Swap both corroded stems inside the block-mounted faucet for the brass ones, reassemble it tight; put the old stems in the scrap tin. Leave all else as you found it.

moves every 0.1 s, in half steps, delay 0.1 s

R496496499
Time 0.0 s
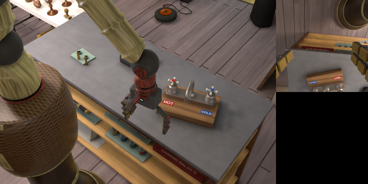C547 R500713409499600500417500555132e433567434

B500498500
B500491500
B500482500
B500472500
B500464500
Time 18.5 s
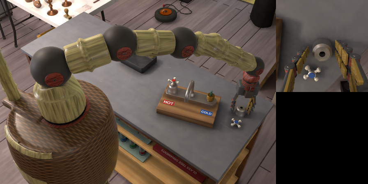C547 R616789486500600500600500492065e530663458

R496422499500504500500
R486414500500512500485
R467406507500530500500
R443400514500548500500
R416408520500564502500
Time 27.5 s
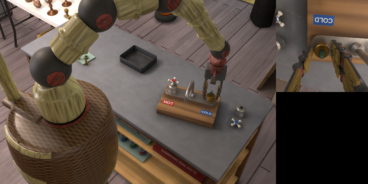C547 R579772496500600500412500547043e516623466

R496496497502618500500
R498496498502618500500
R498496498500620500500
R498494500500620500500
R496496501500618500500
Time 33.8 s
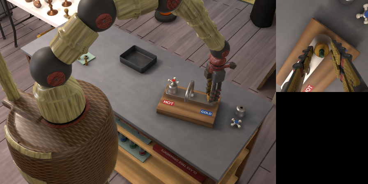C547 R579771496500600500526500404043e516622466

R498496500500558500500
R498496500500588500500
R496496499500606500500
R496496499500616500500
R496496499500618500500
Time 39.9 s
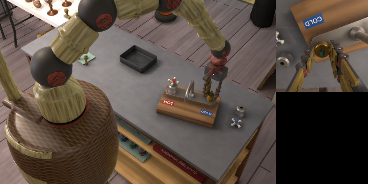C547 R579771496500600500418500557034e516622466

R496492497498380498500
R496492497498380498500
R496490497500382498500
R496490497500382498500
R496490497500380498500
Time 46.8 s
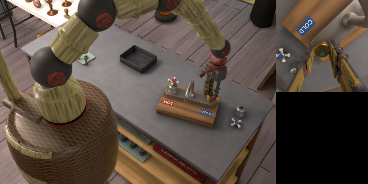C547 R579771496500600500447500585034e516621466

R496494497500384498500
R496494497500384500500
R496494497498382498500
R496494497498382498500
R496494499500382500500
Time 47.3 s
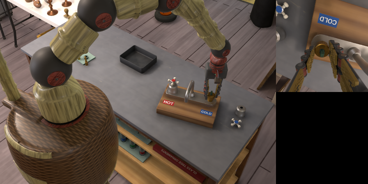C547 R579770496500600500401500488034e515621466

R496494499500382500500
R498494498500382500500
R498494498498382500500
R498494500498382500500
R496494499500384498500
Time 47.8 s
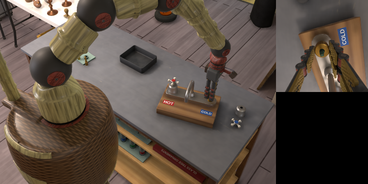C547 R579770496500600500460500408034e516621466

R496494499500398498500
R496494497500420500500
R498496500500454500500
R498496500
hold
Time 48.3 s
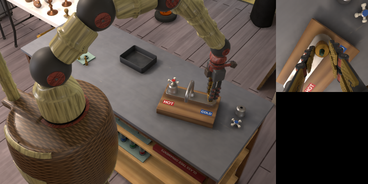C547 R579770496500600500527500404034e515621466

hold
R496474499
R496454499
R498432500
R497430493
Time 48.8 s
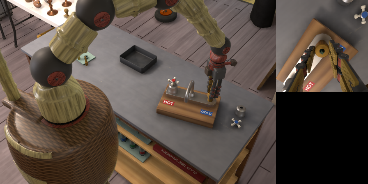C547 R579764496500600500526500404034e513615465

R509440467500504500500
R520464436500510502500
R532502406500518502500
R538534394500524500500
R536566396498526500500
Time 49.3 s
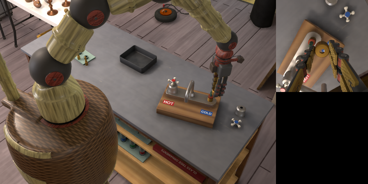C547 R584757482500600500518501402034e516612455

R528584407498528498500
R521600428498526498500
R514606449500524498500
R506594473498516498500
R502572486498510498500
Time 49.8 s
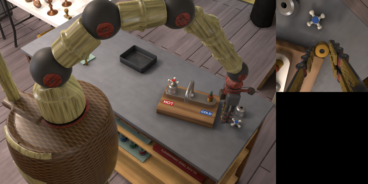C547 R590780463499600500496500400034e525631447

R498546498
R496530499500502498500
hold
R496502499
hold
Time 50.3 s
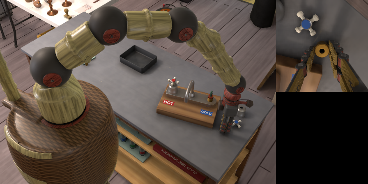C547 R590790462500600500493500400034e527638447

hold
R498498500500500500516
hold
hold
hold
hold
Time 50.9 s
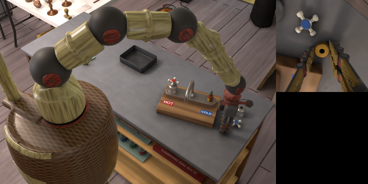C547 R590791462500600500493500400042e527638447

hold
R496494499
hold
hold
hold
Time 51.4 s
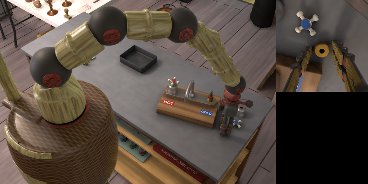C547 R590791462500600500493500400050e527638447

hold
hold
hold
R496498499
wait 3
R498474500
R498450500500500498488
R497422504
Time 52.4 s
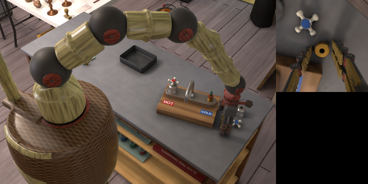C547 R590788462500600500493500400050e526634447

R491410509500498500500
R485394532500494502500
R478390555500492502500
R470400582500492502500
R461418597500492502500
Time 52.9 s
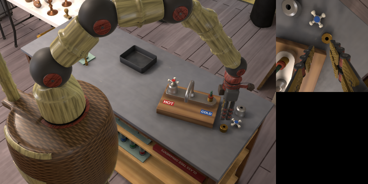C547 R588765470501600500496500400038e518615452

R458440609500494502500
R460462607500494500500
R468490582
R480508552502496500500
R489510521
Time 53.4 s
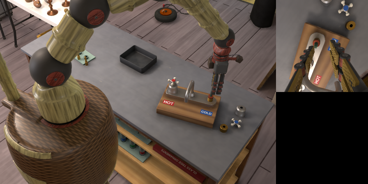C547 R579755494501600499501499400038e512610464

hold
hold
R496496499
hold
hold
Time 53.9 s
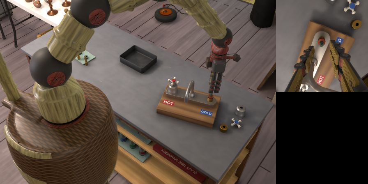C547 R579756496500600500502500400038e512611464

R498514500
R498534500
R496552499
R498552500
R496542499
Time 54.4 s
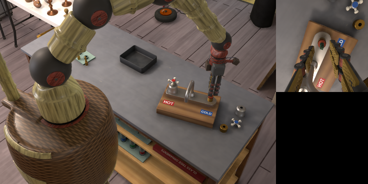C547 R579763496500600500502500400038e514616465

R496528499500500500479
R498510500
R496504497
hold
hold
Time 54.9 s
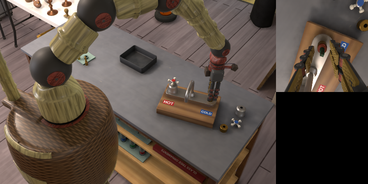C547 R579770496500600500502500400035e516621466

R498496500
hold
hold
R498480500
R498462500500500498493
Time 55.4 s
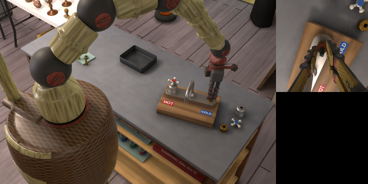C547 R579770496500600500502500400022e515621466

R498446500500500498504
R498440500
R500436498500502500500
R510442498500506500500
R546466493500518502500
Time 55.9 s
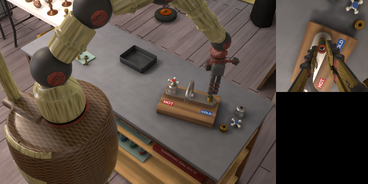C547 R579760496501600500502500400022e513613464

R581506486500532502500
R597554484500546502500
R587590487500554498500
R560616489501556496500
R535618493501554496500
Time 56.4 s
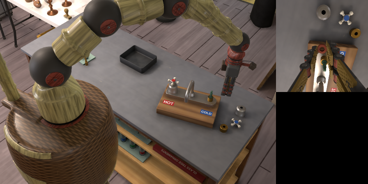C547 R599768493498600500467499406022e524635462

R515604496501540496500
R504580499501526496500
R498552498501512496500
R496534497
R496514499
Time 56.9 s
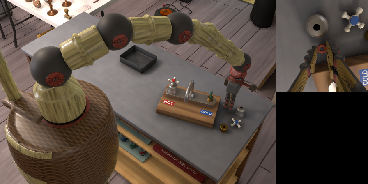C547 R603790492500600500444500417022e527653462

R496504499
hold
hold
R496496499500500500516
hold
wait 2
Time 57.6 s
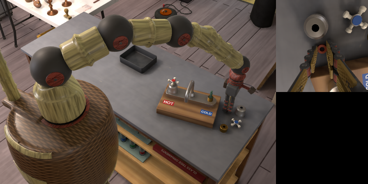C547 R603792492500600500444500417022e527654463

hold
hold
hold
hold
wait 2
R496472497
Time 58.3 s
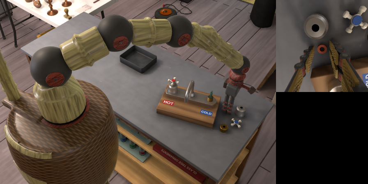C547 R603792492500600500444500417038e527654463

R496446499500494500491
R492406501500476500500
R477386503500454500500
R459370506500434500500
R436376507500422502500
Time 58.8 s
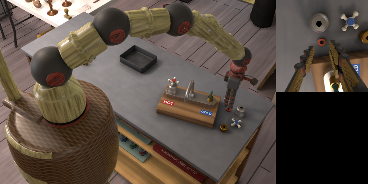C547 R601774493501600500463501407034e523632462

R413396511498420502500
R401422514498428502500
R413466511498448502500
R442498508500468502500
R471514502
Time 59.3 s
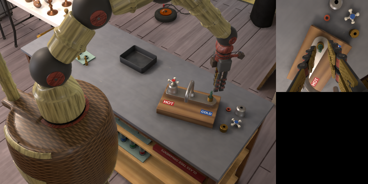C547 R581755496501600500519500402029e512611464

R492504503
hold
R494494499
hold
hold
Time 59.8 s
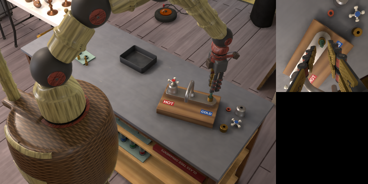C547 R579757496500600500523500403029e512611464

R496512499
R498530500
R496546499
R500546500
R496538499
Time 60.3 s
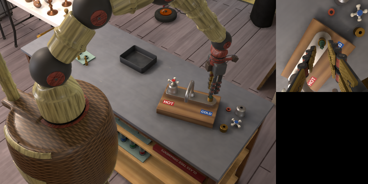C547 R579763496500600500523500403029e514617465

R496524499500500498471
R496508499
R496502497
hold
hold
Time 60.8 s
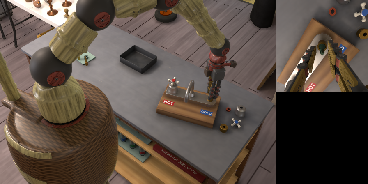C547 R579769496500600500523500403029e515620466

hold
hold
hold
hold
hold
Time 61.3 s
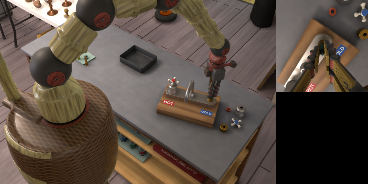C547 R579769496500600500523500403010e515620466

hold
R498494500500526500500
R498492500500554500500
R498490500500584500500
R498490500500602500500
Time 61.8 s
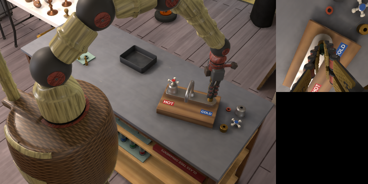C547 R579769496500600500505500400009e515620466

R496488499500612500500
R496486499500612500500
R496486497500612500500
R496486497500614500500
R496486497500614500500
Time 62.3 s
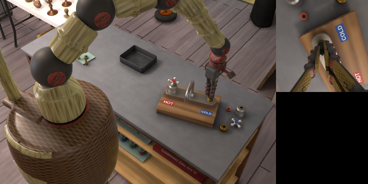C547 R579768496500600500417500444009e515619465

R496484497500614500500
R496484497500614500500
R496484499500614502500
R496486499500614502500
R496486499502612502500
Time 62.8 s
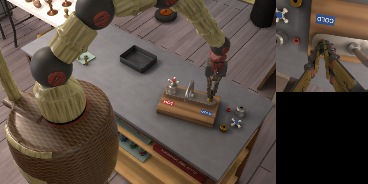C547 R579767496500600500408500539009e514618465

R494486497502612500500
R494486497500614500500
R494486499500614502500
R496486499500614502500
R496486499502614502500
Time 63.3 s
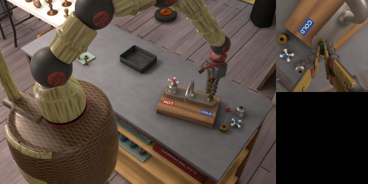C547 R579765496501600500482500598009e514617465

R494486499502614500500
R494486499502614500500
R496486499500612502500
R496486501502612502500
R496488501502614500500
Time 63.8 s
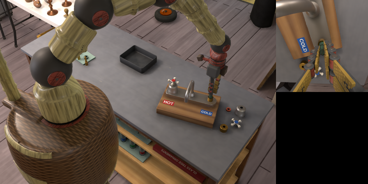C547 R579764496500600500572500569009e514616465

R496488499500614500500
R496492497500612500500
R498492500500612500500
R498492500500610500500
R498490500500596500500
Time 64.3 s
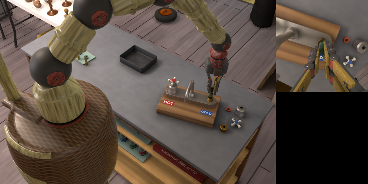C547 R579762496500600500597500477009e513615465

R496492499500574500500
R496494499500544498500
hold
hold
hold
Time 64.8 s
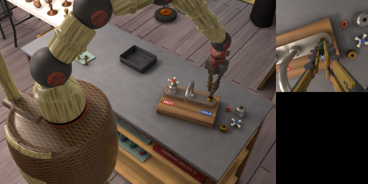C547 R579762496501600500578499437009e513615465

R496472499500496500500
R492446503500490500500
R479412519500478500500
R458400536500466502500
R438408562500454500500
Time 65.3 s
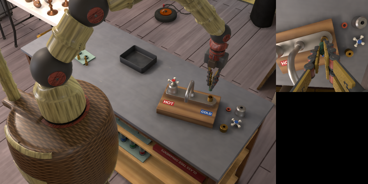C547 R576751499501600500584499446009e510608464

R419434581500446502500
R405466593498442502500
R405486597500438502500
R403504597500432502500
R405510597502430500500
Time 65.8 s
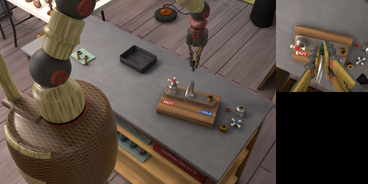C547 R554740523500600499600500498009e494596476

R403520595502428500500
R403524595502428500500
R405532593500428500500
R407536593500428500500
R410542592502430502500
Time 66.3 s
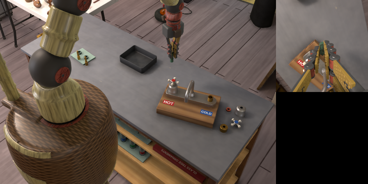C547 R533746545501600499585500552009e485600488

R412544592502432502500
R412550588502436500500
R412554588502440500500
R415558584502446500500
R421564581502454500500
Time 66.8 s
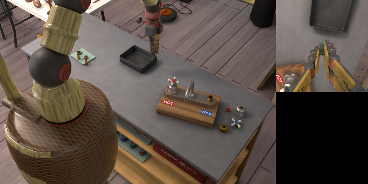C547 R509761571500600499539501592009e473615508

R438574564502464500500
R457580546502474500500
R479574521
R493558505504496501500
R503528496
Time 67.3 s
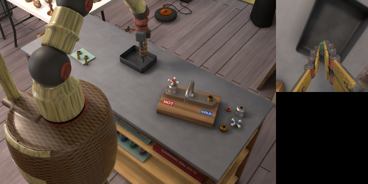C547 R498780582500600499520501598009e468632517

R503508494
hold
hold
R500496498
hold
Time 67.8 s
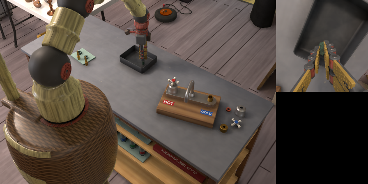C547 R499782582500600500520500598009e469633517

hold
R505496495
hold
hold
hold
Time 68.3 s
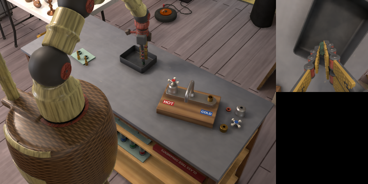C547 R499782582500600500521500598009e469633517

hold
R500498498
R500504498
R500508498
R501508496
R499506496
R501496496
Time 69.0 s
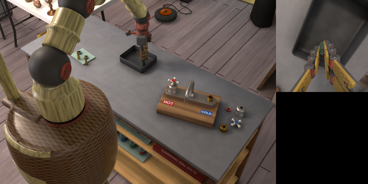C547 R499783582500600500520500598009e469635517

hold
hold
hold
R499496496
hold
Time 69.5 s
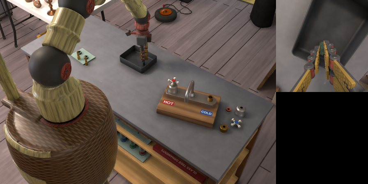C547 R499783582500600500520500598009e469635517

R499496496500500500519
hold
hold
hold
hold
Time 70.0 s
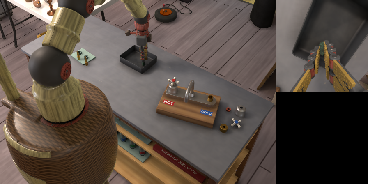C547 R499783582500600500521500598013e469635517

hold
hold
hold
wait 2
R501476496
R498454498
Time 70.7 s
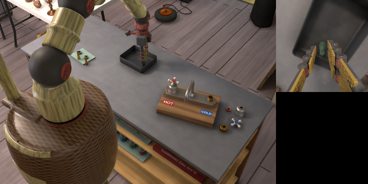C547 R499783582500600500521500598028e469635517

R494432499500498500500
R480430497500494500500
R443442500500480500500
R403460502500464500500
R376478504500448500500
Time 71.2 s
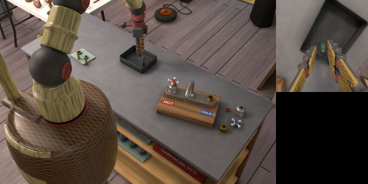C547 R488769582501600500507500600028e462621515

R370484507500438500500
R368490505498432502500
R370492503498428502500
R370494503500426502500
R368498501500426502500
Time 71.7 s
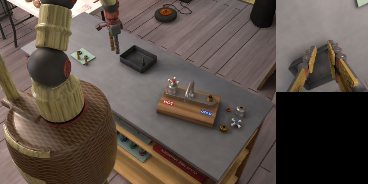C547 R458767585501600500456500590028e446616517

R368500503500428502500
R370504505500432500500
R374510506500440502500
R382514505500450502500
R413516501502466502500
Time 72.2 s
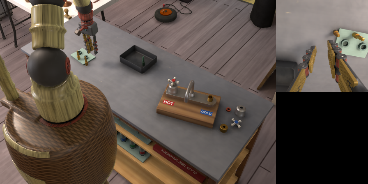C547 R423769587501600499411501547028e424617520

R446518498502480502500
R478512497
R494502499500498502500
hold
hold
